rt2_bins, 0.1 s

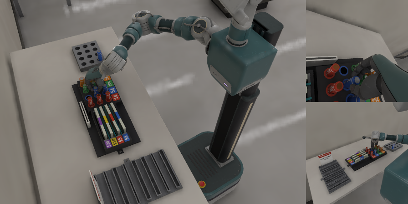R 527 -338 84, 0 -1 -100, 65 -76 1, 14, tips 15 33 125, 24 62 125, 7 62 125, -10 43 56, -22 42 51. Base. Camera 784 588 1179, -32 -52 -79, -86 51 1

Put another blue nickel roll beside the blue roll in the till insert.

0 128 128 127 128 128 128 254 128 122 130 128 130 129 128 130 130 128 128 128 128 128 128 128 128 128
